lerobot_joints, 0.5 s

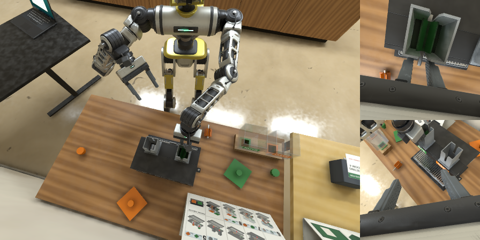R joints 65 39 -24 117 77 -99 14, 461 -144 378, 50 50 -71, 71 -70 0, 78. L joints 80 -3 -57 41 51 -90 24, 629 20 195, 24 -5 -97, -21 -98 0, 24. Torso joints 368. Base. Camera 814 6 933, -38 -2 -92, -4 100 -1
{"right_j1.pos": 64.8, "right_j2.pos": 39.1, "right_j3.pos": -23.9, "right_j4.pos": 116.9, "right_j5.pos": 77.1, "right_j6.pos": -99.0, "right_j7.pos": 13.6, "right_grip.pos": 71, "left_j1.pos": 80.1, "left_j2.pos": -3.3, "left_j3.pos": -56.7, "left_j4.pos": 40.9, "left_j5.pos": 51.2, "left_j6.pos": -90.5, "left_j7.pos": 24.3, "left_grip.pos": 22, "t1.pos": 367.9, "forward.pos": 0.0, "left.pos": 0.0, "turn_left.pos": 0.0}

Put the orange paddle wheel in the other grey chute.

{"right_j1.pos": 64.8, "right_j2.pos": 39.1, "right_j3.pos": -23.9, "right_j4.pos": 117.0, "right_j5.pos": 77.1, "right_j6.pos": -99.1, "right_j7.pos": 13.6, "right_grip.pos": 71, "left_j1.pos": 81.5, "left_j2.pos": -2.1, "left_j3.pos": -56.9, "left_j4.pos": 43.6, "left_j5.pos": 52.6, "left_j6.pos": -92.9, "left_j7.pos": 25.6, "left_grip.pos": 22, "t1.pos": 368.0, "forward.pos": 0.2, "left.pos": 0.0, "turn_left.pos": 0.0}
